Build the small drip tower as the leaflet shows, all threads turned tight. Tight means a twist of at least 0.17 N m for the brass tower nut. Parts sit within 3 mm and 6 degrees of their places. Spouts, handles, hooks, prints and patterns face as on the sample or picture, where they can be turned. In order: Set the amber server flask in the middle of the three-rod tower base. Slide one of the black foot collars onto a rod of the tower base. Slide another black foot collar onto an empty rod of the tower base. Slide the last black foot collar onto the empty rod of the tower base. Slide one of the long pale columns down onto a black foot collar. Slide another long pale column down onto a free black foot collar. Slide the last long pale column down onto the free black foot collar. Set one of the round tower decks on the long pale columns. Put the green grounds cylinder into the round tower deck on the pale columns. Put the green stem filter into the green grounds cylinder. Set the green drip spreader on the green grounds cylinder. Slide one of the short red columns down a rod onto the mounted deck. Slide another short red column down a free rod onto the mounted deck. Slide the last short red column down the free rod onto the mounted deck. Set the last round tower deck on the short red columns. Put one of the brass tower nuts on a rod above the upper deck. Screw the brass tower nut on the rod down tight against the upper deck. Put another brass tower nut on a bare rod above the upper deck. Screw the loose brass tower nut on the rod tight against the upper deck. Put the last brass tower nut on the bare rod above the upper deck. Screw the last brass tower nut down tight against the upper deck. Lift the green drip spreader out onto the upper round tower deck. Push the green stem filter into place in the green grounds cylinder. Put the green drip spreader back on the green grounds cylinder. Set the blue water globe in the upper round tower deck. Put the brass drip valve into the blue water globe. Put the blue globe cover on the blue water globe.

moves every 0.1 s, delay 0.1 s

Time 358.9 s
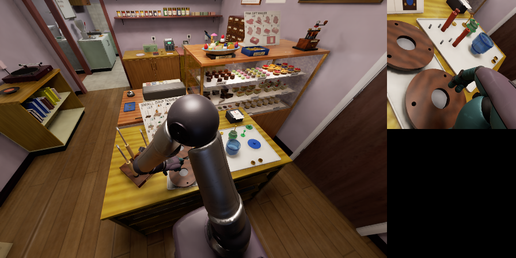C545 R475665338502600504579496562074t515502625i524591626m506592625r490540566l479539559e501543297

R500522500499514499500
R501512500
R501505500
hold
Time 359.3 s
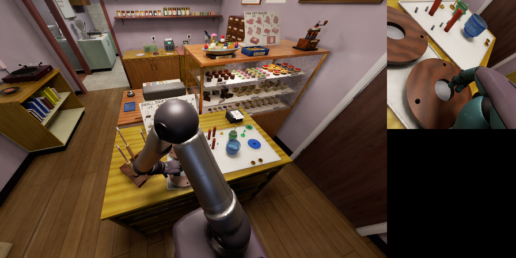C545 R475674338504600503589495546074t515502625i524591626m506592625r490540566l479539559e494549304

hold
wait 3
R500499499
hold
hold
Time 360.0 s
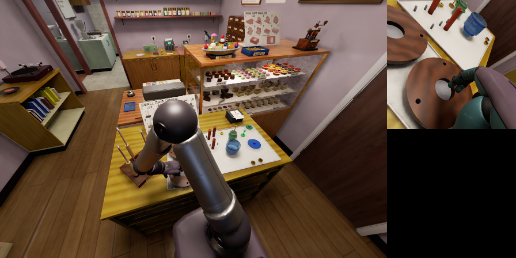C545 R475674338504600502589495546074t515502625i524591626m506592625r490540566l479539559e493550304

R501505500
R501510500
R502516500
R502520500
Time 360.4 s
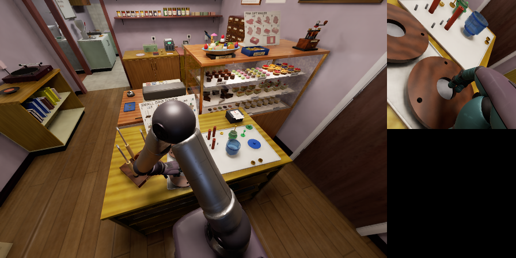C545 R474676338504600502589495546074t515502625i524591626m506592625r490540566l479539559e492551305

R502521500
R502520500
R502516500
R501511499
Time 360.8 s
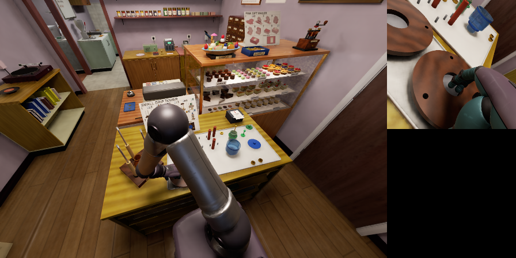C545 R475684338504600502589495546074t515502625i524591626m506592625r490540566l479539559e487555308

R501506499e498505506
hold
hold
Rt500503500i500497500m500495500
